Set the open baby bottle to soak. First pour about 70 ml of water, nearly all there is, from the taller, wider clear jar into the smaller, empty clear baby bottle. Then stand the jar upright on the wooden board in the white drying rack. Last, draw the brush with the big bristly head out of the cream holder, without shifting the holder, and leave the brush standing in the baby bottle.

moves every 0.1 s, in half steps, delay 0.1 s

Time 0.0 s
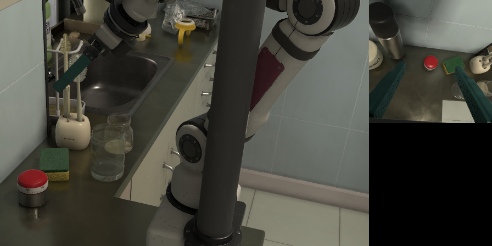C528 R458603479439576522525492597080

hold
R492506503
R481518509
R468532515
R457544523
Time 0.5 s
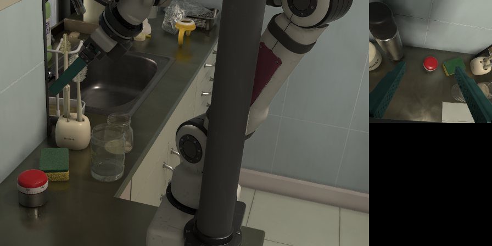C528 R455606480440577522525492597080

R451554532
R452560540500500502500
R465562546501498504500
R485562555
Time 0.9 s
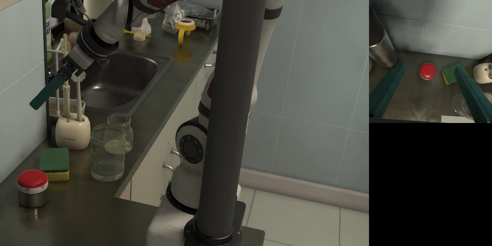C528 R444618488439577521524493597080

R508558560501498504500
R528552562501498506500
R545542562501498508500
R558536557501496508500
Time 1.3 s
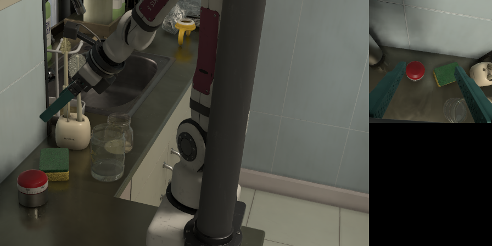C528 R447631500436574519522494597080

R570534553502494510500
R573532549502494510500
R574534543500492512500
R576536540500490514500
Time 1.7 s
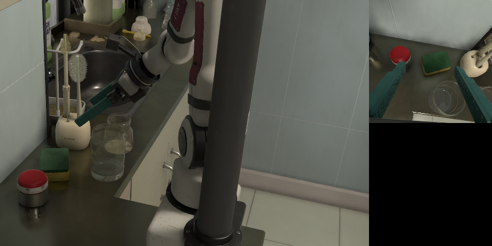C528 R462638511429569515517496598080

R571542537501490516500
R566548534499488518500
R559552529499486520500
R549554524499486520500
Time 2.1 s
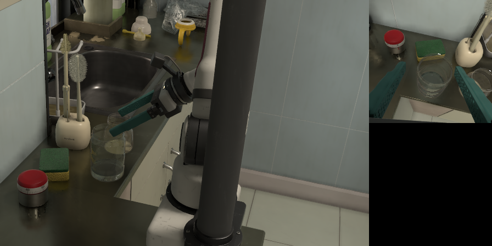C528 R477648519419558508508499600080

R537550518499488516500
R526540512498492512500
R515524508499496508500
R505510503
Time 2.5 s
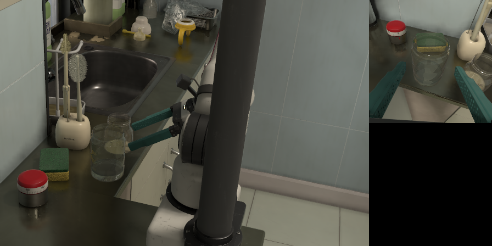C528 R484657522412547500500501600080

hold
R500500500
hold
R496502499
R488506498
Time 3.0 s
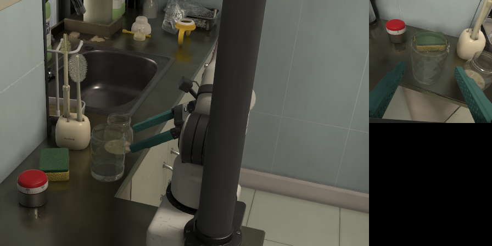C528 R485658522412547500500500600080

R477512498
R471516497
R467518497
R463520498
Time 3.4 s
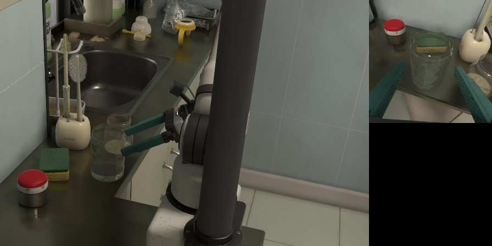C528 R479661522412547500500500600080

R463520498
R467516499
R474514500
R478512500
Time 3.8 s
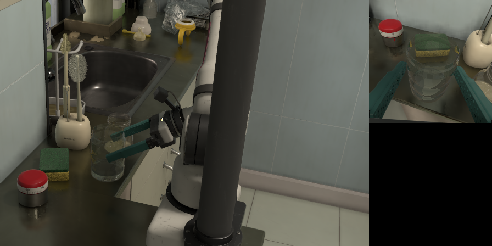C528 R471665521412547500500500600080

R484508499
R490504500
R494502501
hold
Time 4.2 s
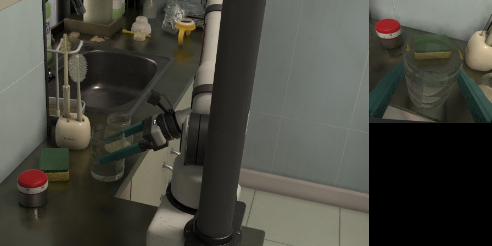C528 R468667521412547500500500600080

hold
R500500500500498500497
hold
R500502500500500500497
hold
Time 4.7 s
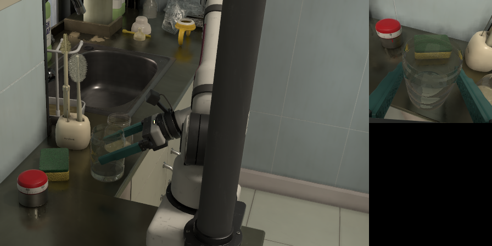C528 R468667521412547499499500600077

R500502500500500500497
hold
R500502500500500500497
hold
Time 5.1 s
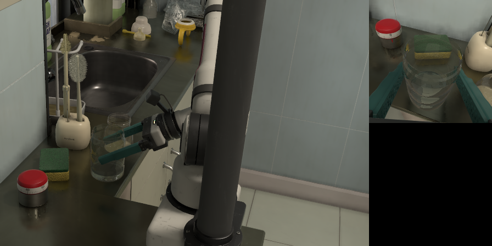C528 R468667521412547499499500600075

hold
R500492500
R502480502498500498500
R505472505491500497500
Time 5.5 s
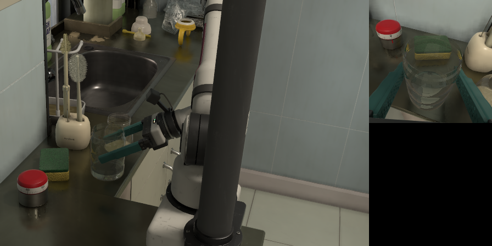C528 R468665521412547499499501600075

R510468509484498499500
R514466514475498498500
R519470515471496495500
R522478513466496493500
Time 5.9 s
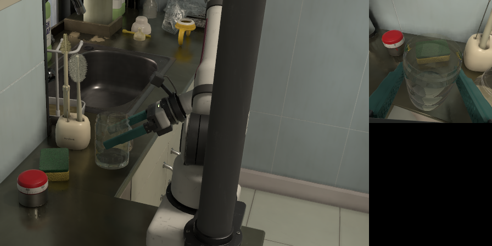C528 R471659524413548491498515599075

R521482507465498494500
R518488501467498495500
R514492498471496495500
R510494498477498496500
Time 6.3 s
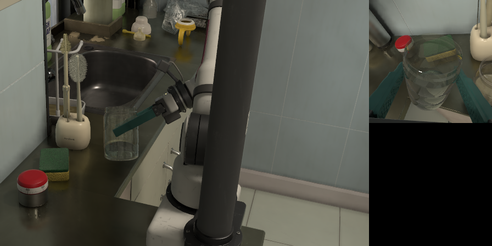C528 R475655525416548476497540592075

R508496497484498499500
R504498497492498499500
hold
hold
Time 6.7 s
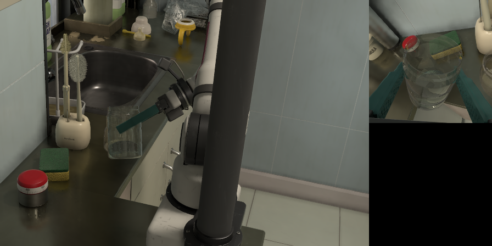C528 R476655524417547469496550587075

hold
R498498502496504499500
R497498505487508496500
R495498507481510493500
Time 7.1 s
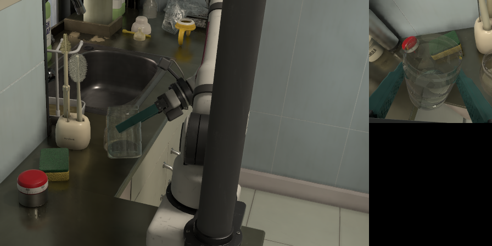C528 R476654525417547470500554584075

R493498509476514492500
R492498511472516490500
R492498511470518489500
R492498513470518489500
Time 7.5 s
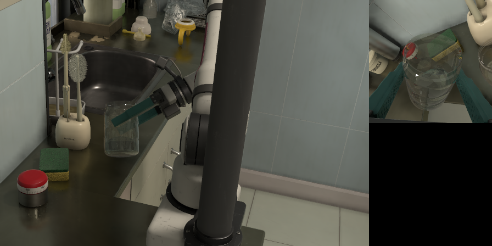C528 R475654527417547470511567573075

R490498514470518489500
R490498514470518489500
R490496514470518491500
R492496513472516490500
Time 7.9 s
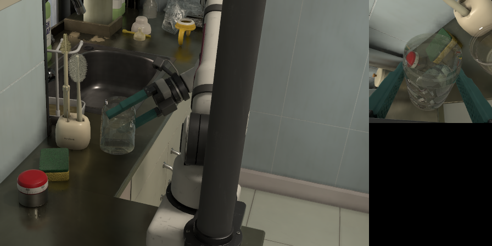C528 R473654530417547470526581553075

R494498513474516490500
R494498513476514492500
R494496513478512491500
R495496509481512493500
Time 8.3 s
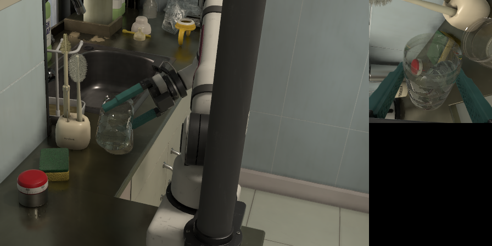C528 R471653533417547470537587533075

R495498507483510495500
R495498507485510494500
R497496507487508494500
R499496504489506496500
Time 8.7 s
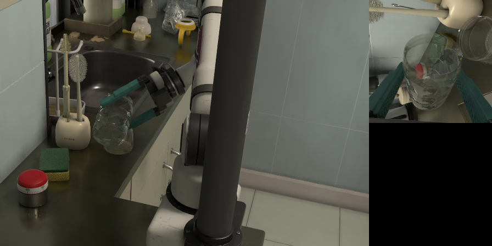C528 R470653534417547470543588518075

R498498502489504498500
R498498502492504499500
R498498502496504499500
R500498502496502499500
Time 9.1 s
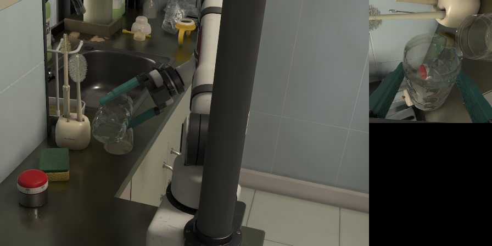C528 R470652535417546470545588510075

R500498500496502499500
R498498500496502499500
R498498500496502499500
R500500502496502499500
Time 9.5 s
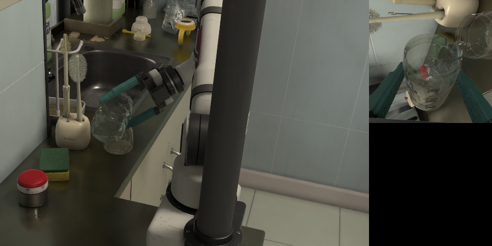C528 R469652535417546470547588507075

R500500502496502499500
R498498500496504499500
R498498500496504499500
R500498500496502499500
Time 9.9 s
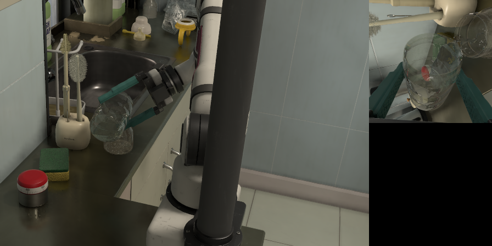C528 R469652535417547470548588503075

R500498502496502499500
R498498502496502499500
R498498500496502499500
R500498500496502499500
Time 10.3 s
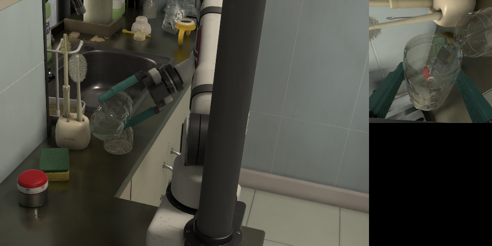C528 R469651536417546470549587499075

R500498502496502499500
R498498502493502497500
R498498502493504497500
hold
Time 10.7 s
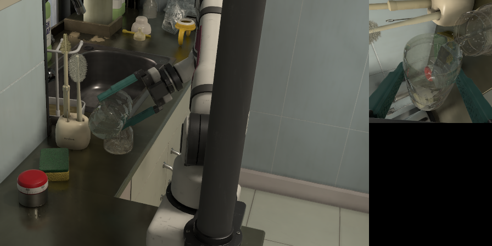C528 R469651536417547469550586495075

R500498502496502499500
R498498502496502499500
R498498502496502499500
R500498502496504499500
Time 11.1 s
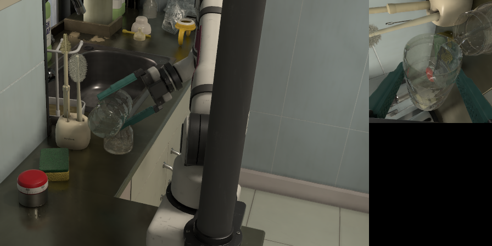C528 R468651536417547470551586491075

R500500500496504499500
R498498502494502499500
R498498502493502497500
R498498502491504497500
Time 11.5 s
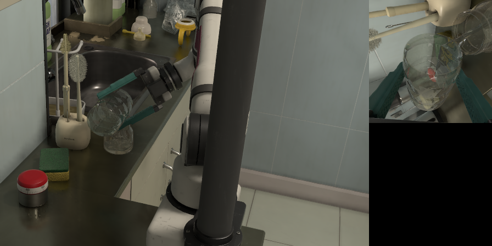C528 R468650537417547470552584486075

R499496504491506497500
R499496506491506495500
R499496504489506496500
R499496504489506498500
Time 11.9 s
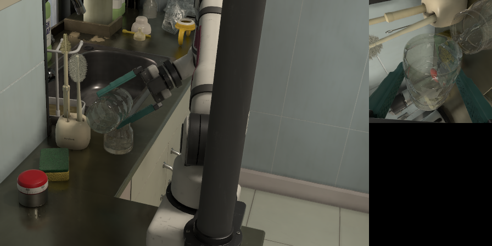C528 R468650538417547470554581477075

R499498504491504497497
R499498504493504497500
R498498502496504499500
hold
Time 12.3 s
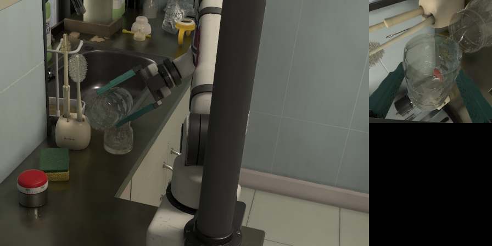C528 R468649539417547470555579472075

hold
hold
hold
hold
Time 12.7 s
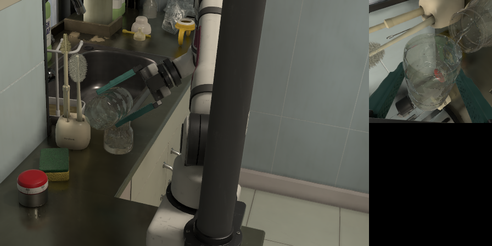C528 R468649539417547470554579471075

hold
hold
hold
hold
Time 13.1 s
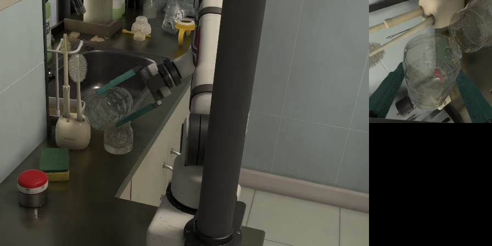C528 R468649539417547470554579471075

hold
hold
hold
R500502498504496501500
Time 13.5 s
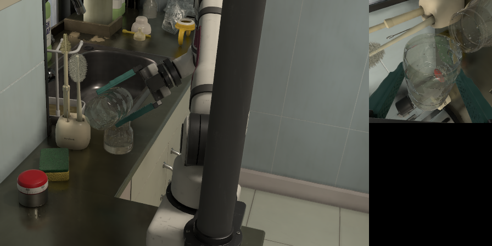C528 R468649539417547470554579471075

R501504496511494504500
R503504491517490507500
R505506491522488509500
R506508489526486508500
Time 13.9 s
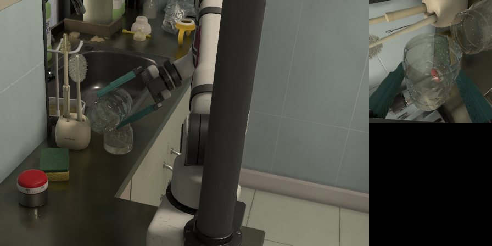C528 R468650537417546470553583483075

R506508489528484510500
R507508491530482511500
R507506491530482511500
R507500495530484509500
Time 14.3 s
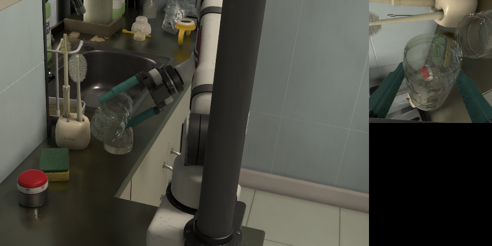C528 R469652535417547470546588508075

R506490501532486507500
R504476510532488507500
R501464518534488507500
R499454529533490505500
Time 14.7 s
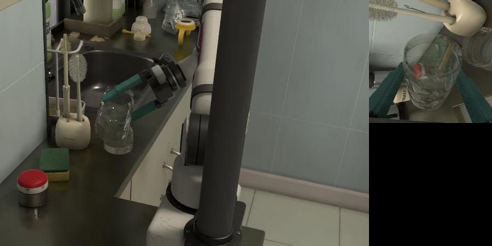C528 R471648536417549473539586534075

R496450535533494503500
R491460544535494504500
R486474553535494504500
R482494562535494504500
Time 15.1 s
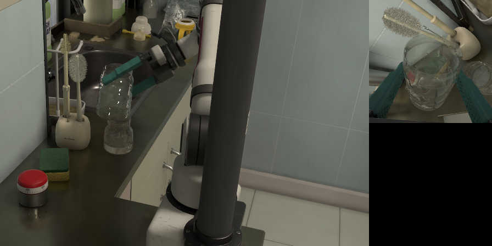C528 R469639545417553482534574558075

R477508569535494504500
R474518573535496504500
R472524576535496504500
R472526574537496502500
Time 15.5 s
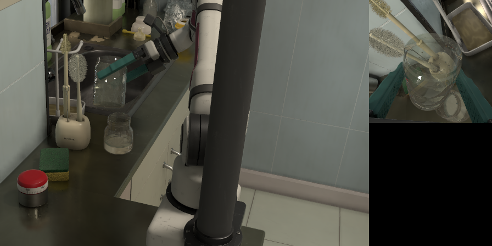C528 R463642562416554493528554579075

R467524570537496502500
R462524563535496504500
R458524555535496504500
R456524550537496504500
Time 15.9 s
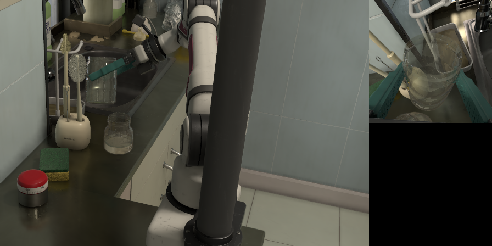C528 R456646574415553502523535591075

R455522544537496504500
R456520538533496505500
R459518535529498503500
R468514528523498502500
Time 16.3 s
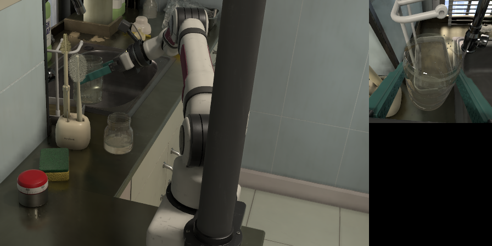C528 R447651584414549511518510598075

R479512518516498501500
R487508510508500501500
hold
hold
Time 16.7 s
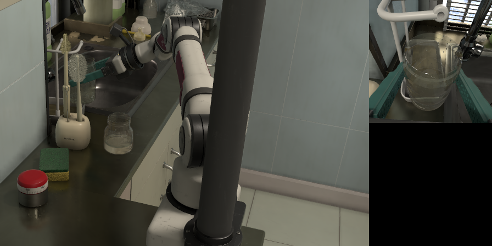C528 R442652587413547515517500599075

hold
hold
hold
hold
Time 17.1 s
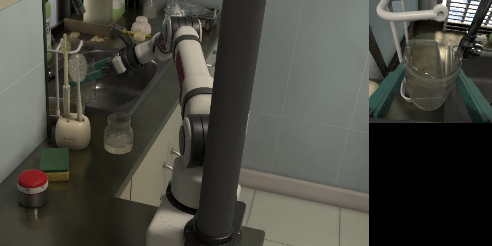C528 R442652587413547515517501598075

R500500500502500502500
hold
R500500500500500500500
hold
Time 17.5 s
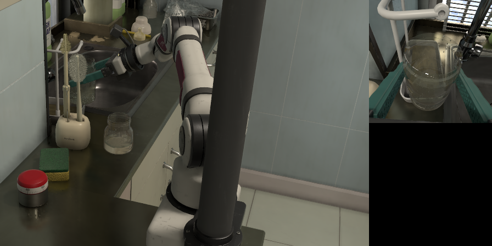C528 R442653587413546515517500598075

hold
hold
hold
hold
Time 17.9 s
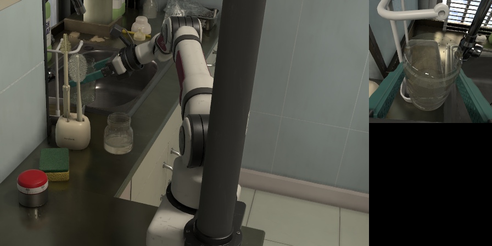C528 R442653587413547515517500598075

hold
hold
hold
hold
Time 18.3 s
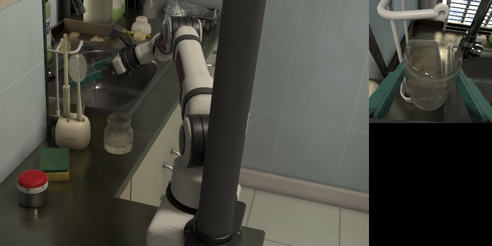C528 R442653587413547515517500598075

hold
hold
hold
hold
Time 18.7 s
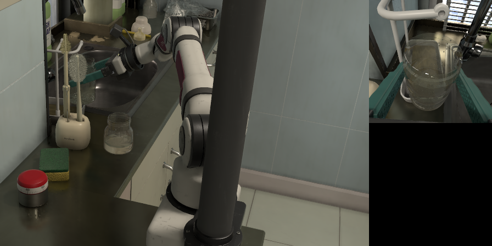C528 R442653587413547515517500598075

hold
hold
hold
hold
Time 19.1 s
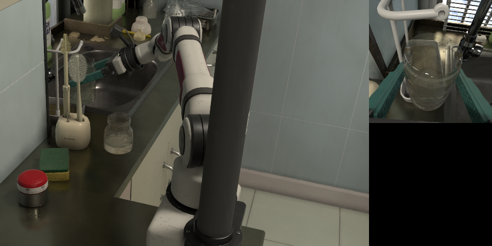C528 R442653587413547515517500598075

hold
hold
hold
hold
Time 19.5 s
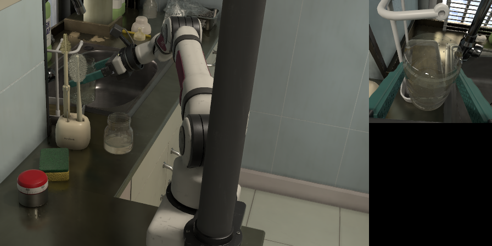C528 R442653587413547515517500598075

hold
hold
hold
hold
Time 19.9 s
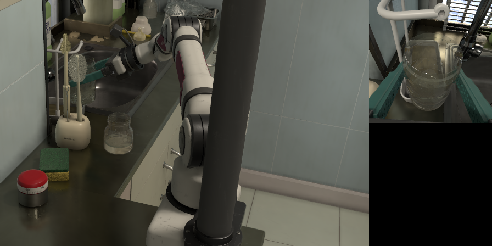C528 R442653587413547515517500598075

hold
hold
hold
hold
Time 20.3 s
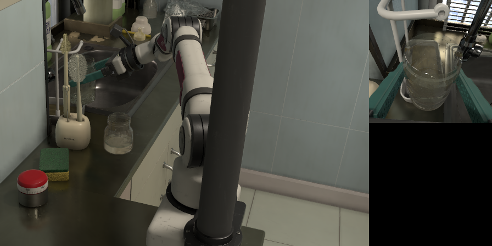C528 R442653587413547515517500598075

hold
hold
hold
hold
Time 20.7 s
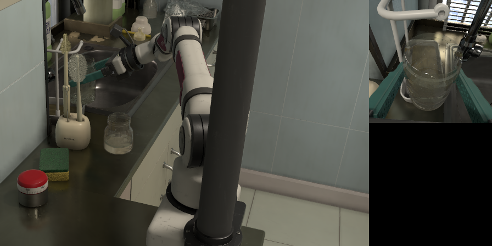C528 R442653587413547515517500598075

hold
hold
hold
hold
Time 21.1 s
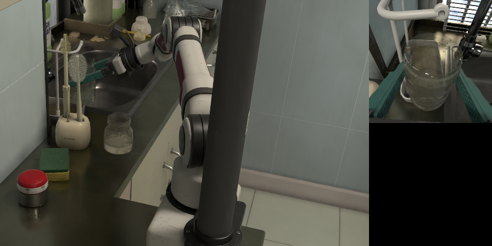C528 R442653587413547515517500598075

hold
hold
hold
hold
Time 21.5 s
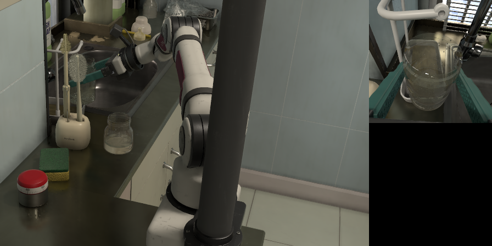C528 R442653587413547515517500598075

hold
hold
hold
hold
